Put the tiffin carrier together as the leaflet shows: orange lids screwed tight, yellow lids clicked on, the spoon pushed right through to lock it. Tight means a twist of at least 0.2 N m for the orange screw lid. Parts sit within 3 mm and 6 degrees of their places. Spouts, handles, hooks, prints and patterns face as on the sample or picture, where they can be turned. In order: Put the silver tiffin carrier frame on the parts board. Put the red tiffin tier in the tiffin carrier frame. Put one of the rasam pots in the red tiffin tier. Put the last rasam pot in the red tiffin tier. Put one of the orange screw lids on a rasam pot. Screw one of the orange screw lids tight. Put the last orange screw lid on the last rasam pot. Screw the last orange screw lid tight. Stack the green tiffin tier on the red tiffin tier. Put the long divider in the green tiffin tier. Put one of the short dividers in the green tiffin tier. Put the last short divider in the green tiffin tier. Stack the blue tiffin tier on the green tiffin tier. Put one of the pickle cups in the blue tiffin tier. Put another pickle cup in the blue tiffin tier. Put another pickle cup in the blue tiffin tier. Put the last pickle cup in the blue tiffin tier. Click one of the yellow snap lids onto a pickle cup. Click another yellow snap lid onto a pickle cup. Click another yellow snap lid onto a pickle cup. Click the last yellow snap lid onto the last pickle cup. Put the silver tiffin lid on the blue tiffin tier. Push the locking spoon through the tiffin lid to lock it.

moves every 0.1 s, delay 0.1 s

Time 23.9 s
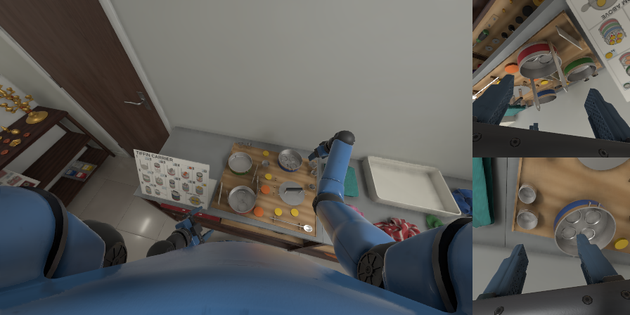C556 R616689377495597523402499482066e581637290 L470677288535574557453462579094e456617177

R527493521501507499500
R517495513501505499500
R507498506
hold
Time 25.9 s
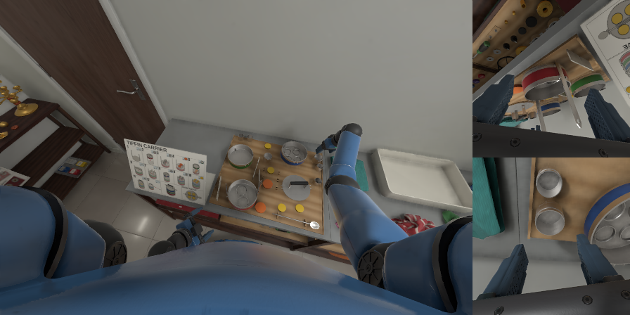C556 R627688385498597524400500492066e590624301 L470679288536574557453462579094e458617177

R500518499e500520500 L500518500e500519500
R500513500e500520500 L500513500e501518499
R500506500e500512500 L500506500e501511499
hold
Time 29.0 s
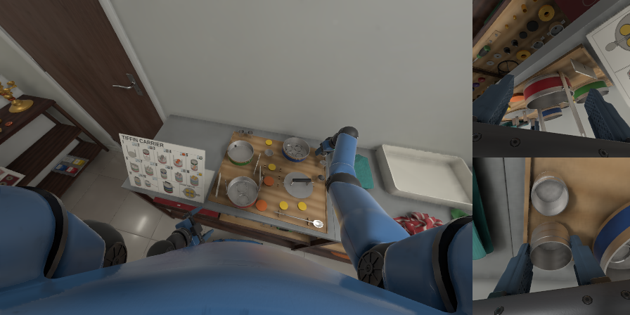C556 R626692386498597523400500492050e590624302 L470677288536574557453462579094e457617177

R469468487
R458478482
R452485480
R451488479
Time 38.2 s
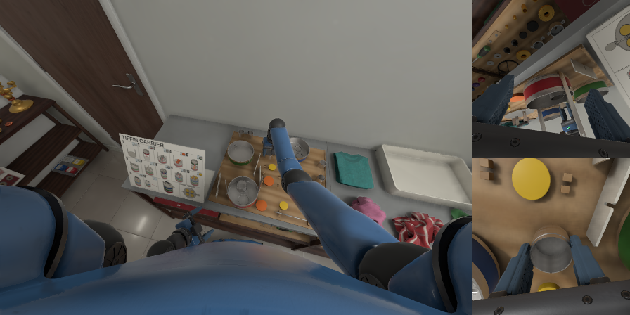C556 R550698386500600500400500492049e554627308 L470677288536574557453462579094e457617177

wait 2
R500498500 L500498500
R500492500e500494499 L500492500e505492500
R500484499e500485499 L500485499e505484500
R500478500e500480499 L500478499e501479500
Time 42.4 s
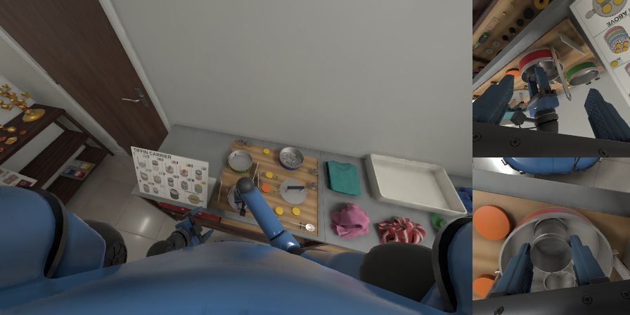C556 R511714317500600500400500490049e553653249 L470677288536574557453462579094e458617176

R500505500
R500509499
R500509499500499500500
R500509500
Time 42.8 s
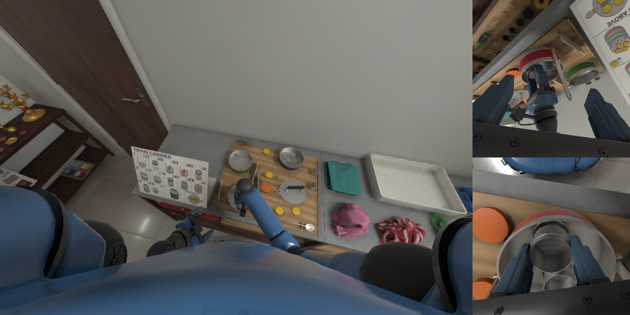C556 R511716317500600500400500490049e553653249 L470677288536574557453462579094e458617177

R500508500
R500506500
R500503500
hold
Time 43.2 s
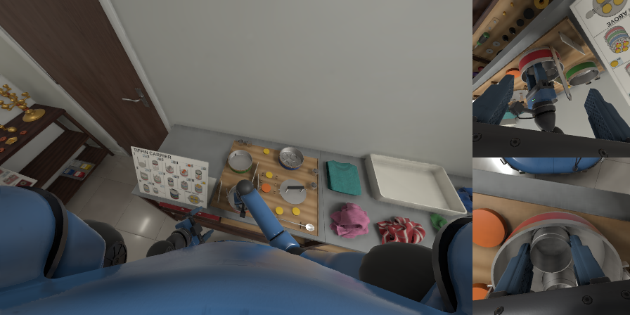C556 R511720317500600500401500489049e553653249 L470677288536574557453462579094e458617177

hold
R500500500500500500510
hold
hold
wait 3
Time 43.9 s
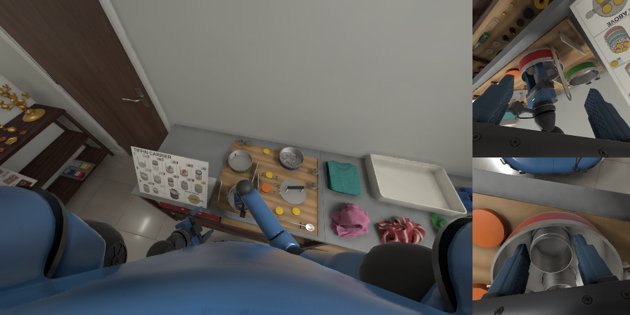C556 R511720317500600500401500489059e553653249 L470677288536574557453462579094e458617177

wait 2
R500487499
R502474496500500500511
R510472481500497500500
R519477467500492500500
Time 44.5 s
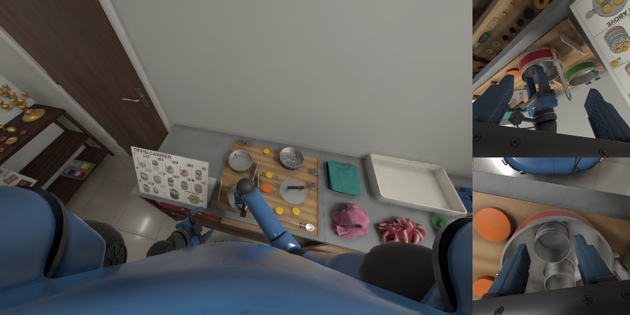C556 R512713315500600500401500489059e554654248 L470677288536574557453462579094e458617177

R528486471500487500500
R534496484500484499500
R535506501499482499500
R532513513499483500500
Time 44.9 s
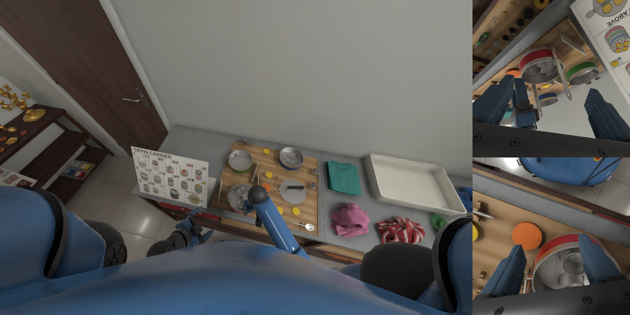C556 R525708306500600500405500468070e561653236 L470677288536574557453462579094e458617177

R523518514500488500500
R513519509500492499500
R506512504
hold
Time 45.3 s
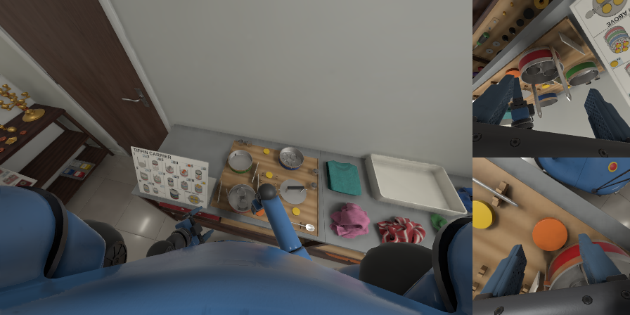C556 R534716310500600499412500453070e560653235 L470677288536574557453462579094e458617176

R500500499
hold
hold
hold
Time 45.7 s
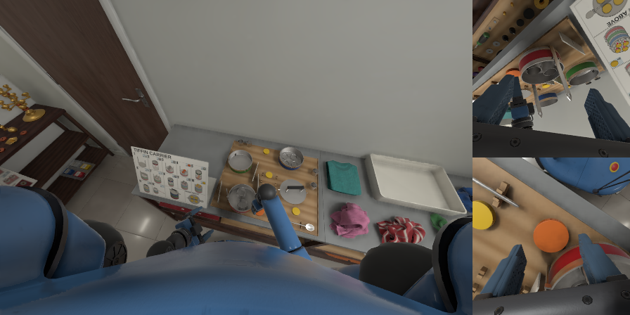C556 R534716311500600500412500453070e560653235 L470677288536574557453462579094e458617177

R500509500
R500518500
R500520500
R500518500
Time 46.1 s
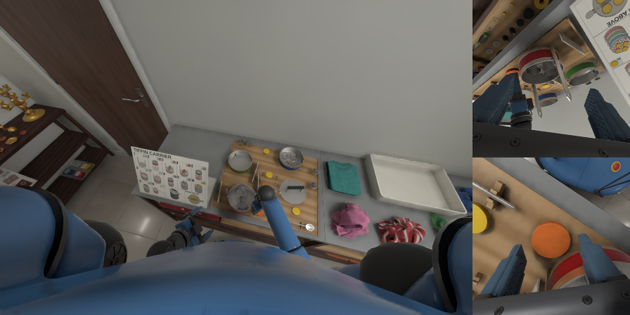C556 R534721310500600500412500453070e560653236 L470677288536574557453462579094e458617177

R500514500
R500511500
R500506500
hold
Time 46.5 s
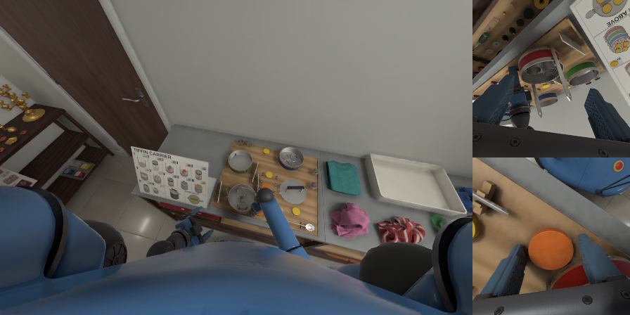C556 R534727310500600500412500453070e560654236 L470677288536574557453462579094e458617177

hold
R500499500500500500460
R500500500500500500460
R500500500500500500460
hold
R500499500500500500460
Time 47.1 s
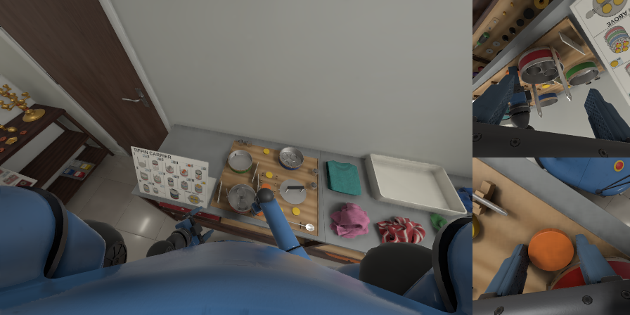C556 R534728310500600500412500453064e560654237 L470677288536574557453462579094e458617177

R500500500500500500490
R500500500500500500490
R500500500500500500490
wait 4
R500488500
R500474500
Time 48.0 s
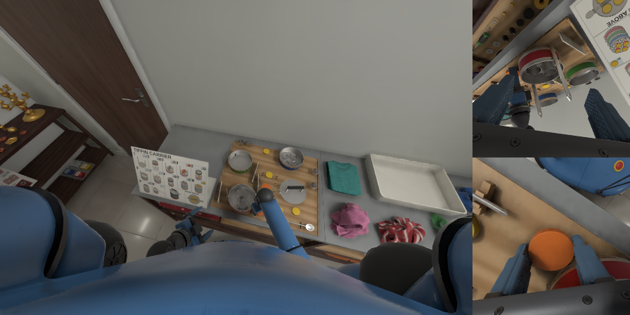C556 R534728310500600500412500453055e560654237 L470677288536574557453462579094e458617177

R499464499
R495458496
R485461490
R475469486500499500500
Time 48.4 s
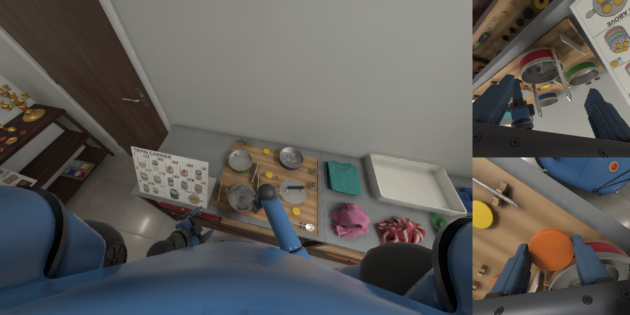C556 R533712310500600500412500453055e560653235 L470677288536574557453462579094e458617177

R467487494
R464505508
R469512526
R477512540
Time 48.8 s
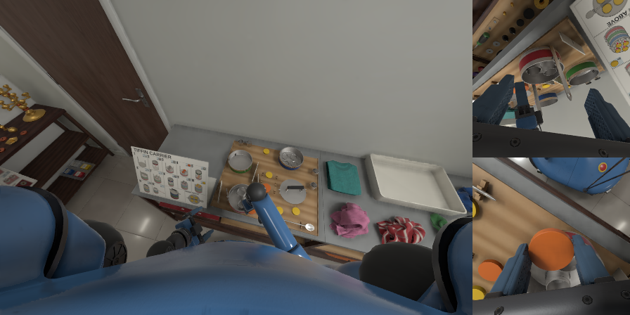C556 R522705307501600501412501452055e559654240 L470677288536574557453462579094e458617177

R483510546
R486509545
R490506537
R494504526
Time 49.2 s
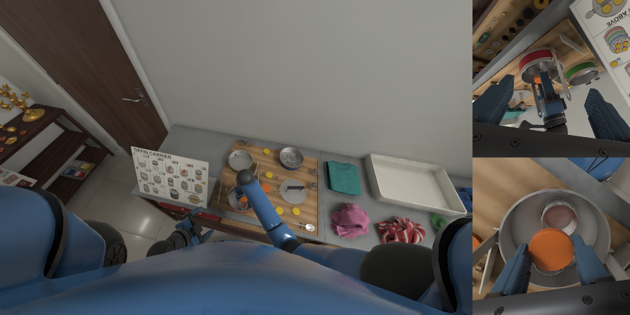C556 R512711324500600500412500452055e550652257 L470677288536574557453462579094e458617176

R497502513
hold
R501499500
hold
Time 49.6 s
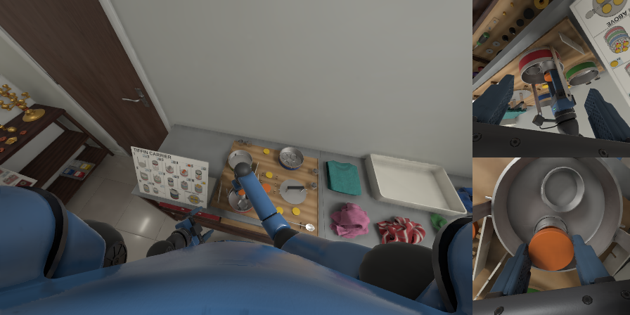C556 R509712334500600500412500452055e546651263 L470677288536574557453462579094e458617177

hold
R500501499504500502500
R500502498508500504500
R501501498509499505500
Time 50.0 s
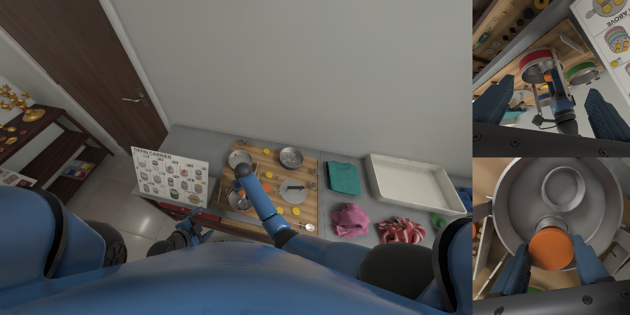C556 R509712334499600502412500452055e547651262 L470677288536574557453462579094e458617177

R501501499508499505500
R501504499505500503500
R500506500
R499505502
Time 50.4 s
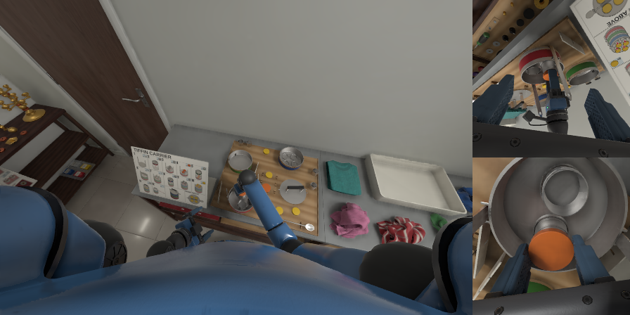C556 R510713334493599513413500451055e551653255 L470677288536574557453462579094e458617177

R498503503
R498502503497500498500
R499502501494500497500
R500502500492500496500
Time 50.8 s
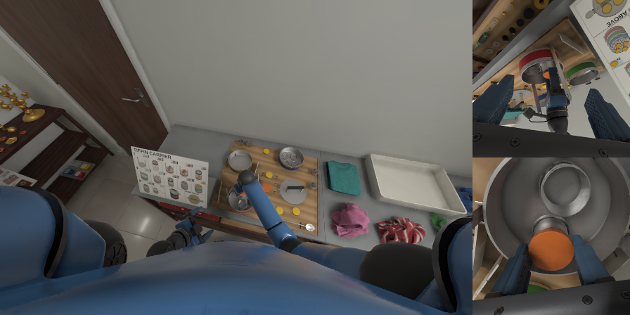C556 R509715334494599512413500451055e550652257 L470677288536574557453462579094e458617177

R501502500491500495500
R501502500494500496500
R500503499497500498500
R500502499
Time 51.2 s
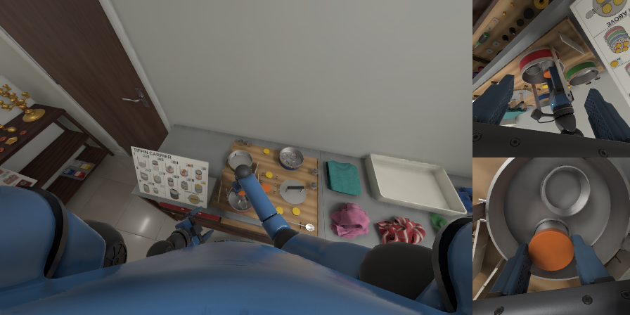C556 R509716334500600501413500451055e547651263 L470677288536574557453462579094e458617177

hold
hold
hold
R500502499500515500500
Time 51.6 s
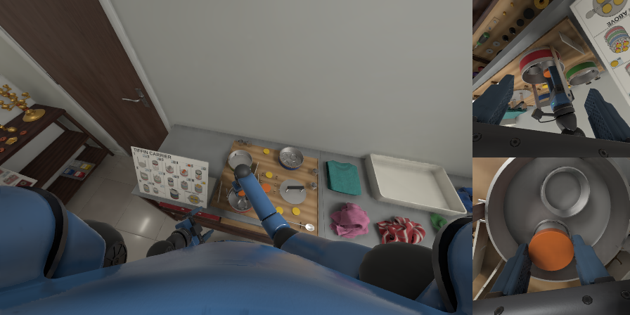C556 R509717334501600500413500451055e546651264 L470677288536574557453462579094e458617177

R500503499500530500500
R500503499500534500500
R501503499500535500500
R501502499500535500500
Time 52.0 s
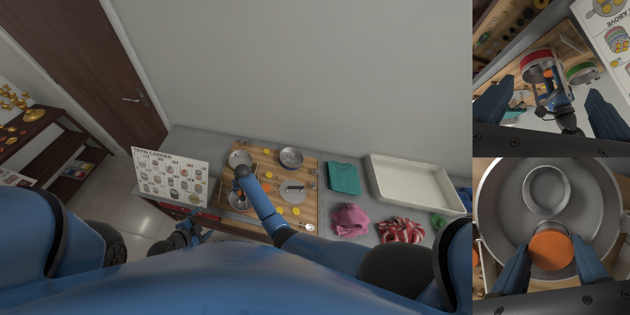C556 R509717334500600500401500485055e546651264 L470677288536574557453462579094e458617177

R501502500500533500500
R500502500500521500500
hold
hold
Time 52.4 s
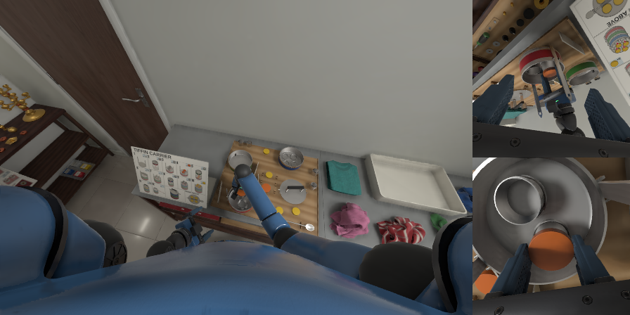C556 R509717334500600500404500528055e546651264 L470677288536574557453462579094e458617177

R500501499500500500510
R500501499500500500509
R500500500
hold
hold
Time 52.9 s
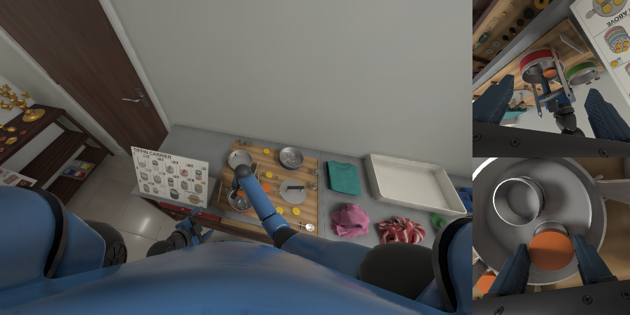C556 R509717334500600500404500529064e546651264 L470677288536574557453462579094e458617177

hold
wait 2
R500494500
R500488500500497500470
R500491500500481500500
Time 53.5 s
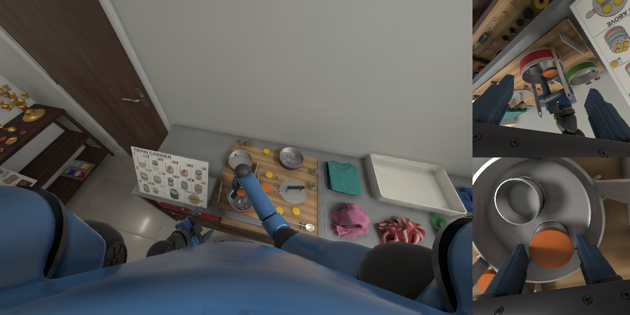C556 R509715334500600500404500528064e546651264 L470677288536574557453462579094e458617177

R500497499500463500500
R500500500500456501500
R500500500500455501500
R500500500500455500500
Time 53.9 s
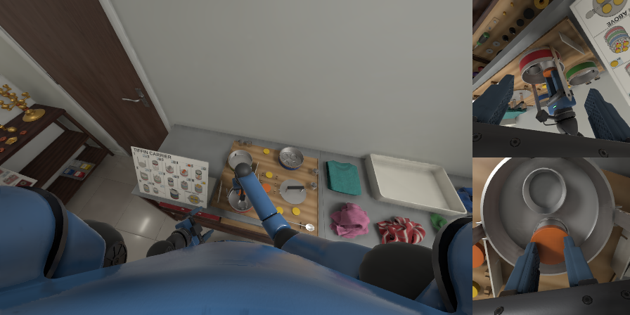C556 R509713334500600500403499474034e547651264 L470677288536574557453462579094e458617177

R500500500500455500500
R500500500500455500500
R500499500500458500500
R500499500500474500500
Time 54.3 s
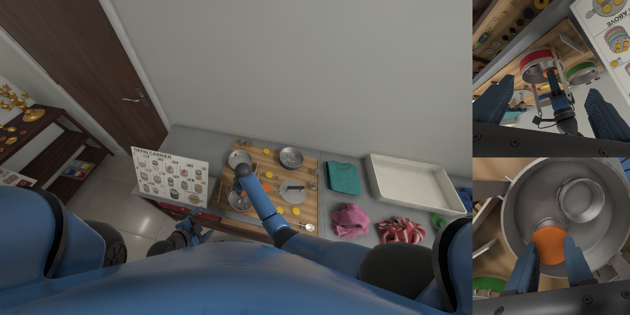C556 R509714334500600500436499423034e547651263 L470677288536574557453462579094e458617177

hold
R500500500500499500500
hold
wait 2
R501504499
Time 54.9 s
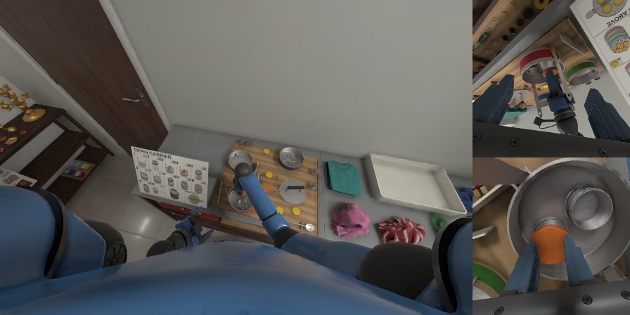C556 R509713334500600499455499411034e546651264 L470677288536574557453462579094e458617177

R501508499500504499500
R501506499500522499500
R501505499500542500500
R501505499500551500500
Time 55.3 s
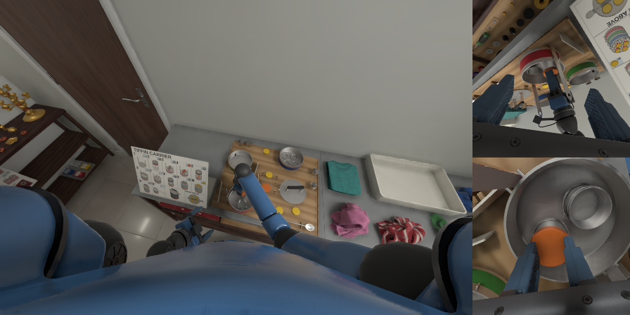C556 R509715334500600500443500418034e546651264 L470677288536574557453462579094e458617177

R501505499499552499500
R501505499499552499500
R501505499500553500500
R502505499500553500500
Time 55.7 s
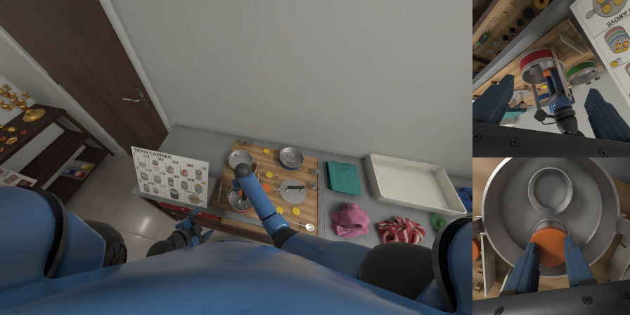C556 R509715334500600500402500482034e546651264 L470677288536574557453462579094e458617177

R502504499500549500500
R501501499500531499500
R501498500500507499500
R501498500500480500500
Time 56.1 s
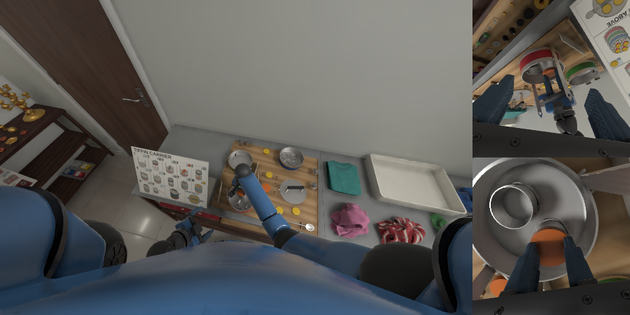C556 R509714334500600500411500546034e547651264 L470677288536574557453462579094e458617177

R500498500500459500500
R500499500500450500500
R500499500500448500500
R500500500499448500500
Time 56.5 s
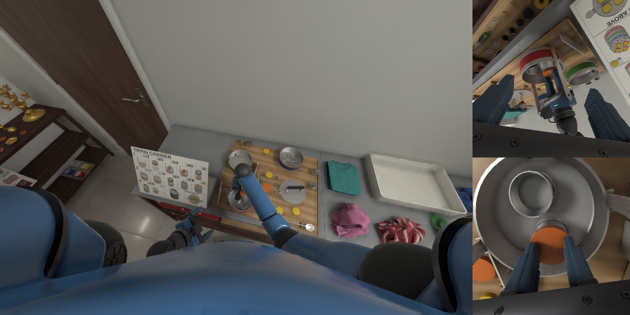C556 R509714334500600500400500496034e547651263 L470677288536574557453462579094e458617177

R500500500499448500500
R500500500500448500500
R500501500500452500500
R500503499500471500500
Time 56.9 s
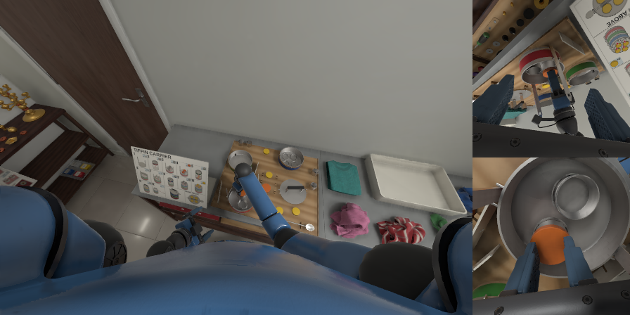C556 R509714334500600500433500425034e547651263 L470677288536574557453462579094e458617177

R500506499500494500500
R501505499500521500500
R501505499500542499500
R501505499499551499500
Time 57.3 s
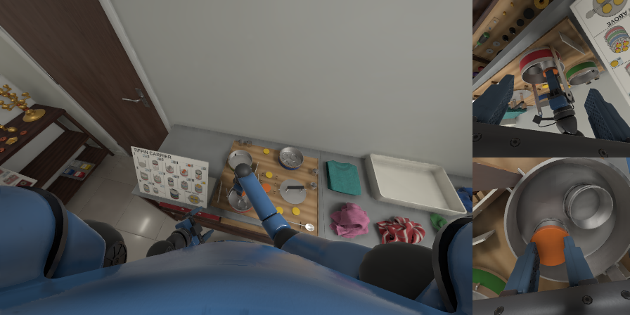C556 R509715334500600500443500418034e546651264 L470677288536574557453462579094e458617177

R501505499499553500500
R501505499500553500500
R501505498500553500500
R501505498500553500500
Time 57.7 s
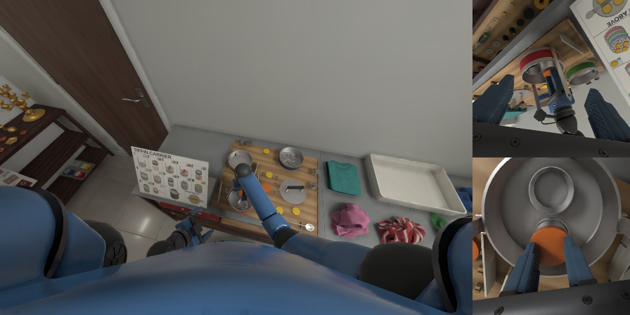C556 R509715334500600500404500472034e546651264 L470677288536574557453462579094e458617177

R501504499499550500500
R500501499499531500500
R500498500500508500500
R500498500500481500500
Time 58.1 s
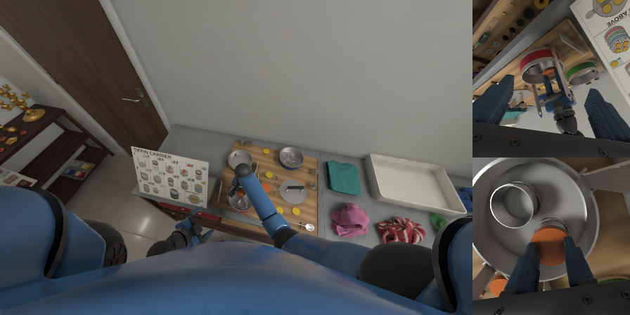C556 R509715334500600500411500545034e547651264 L470677288536574557453462579094e458617177

R500498500500459500500
R500499500500450500500
R500500500500448500500
R500500500500448500500
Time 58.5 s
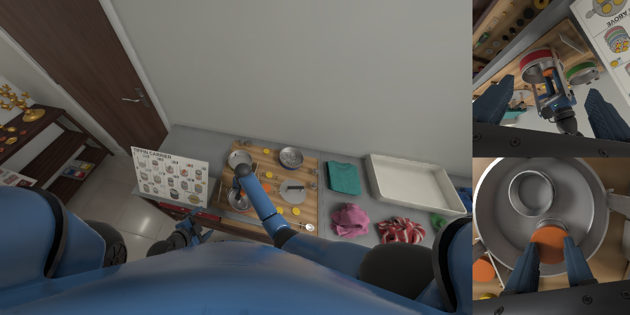C556 R509714334500600500400500506034e547651263 L470677288536574557453462579094e458617177

R500500500500448500500
R500500500500448500500
R500500500500452500500
R500503499500471500500
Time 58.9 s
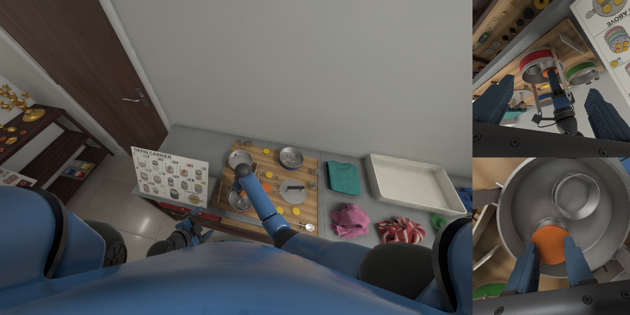C556 R509714334500600500426500432034e547651263 L470677288536574557453462579094e458617177

R501506499500494500500
R501505499500521499500
R501505499499542499500
R501505499499551500500
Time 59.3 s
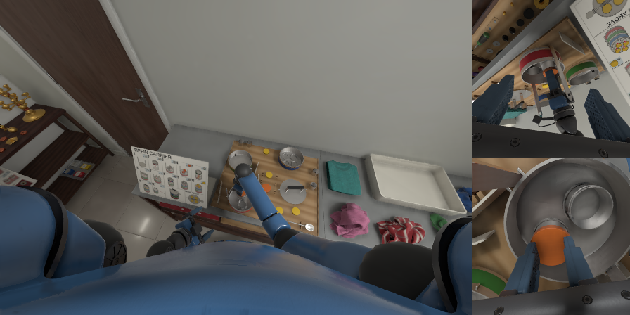C556 R509715334500600500443500418034e546651264 L470677288536574557453462579094e458617177

R501505498500553500500
R501505498500553500500
R501505499499553500500
R500505499499553500500
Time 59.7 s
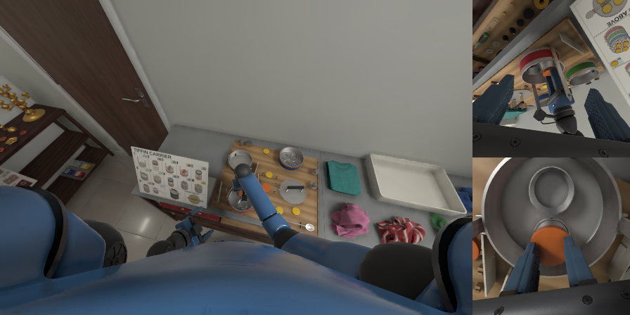C556 R509715334500600500402500482034e547651264 L470677288536574557453462579094e458617177

R500504499500550499500
R500501499500531500500
R500498500500508500500
R500498500500481500500
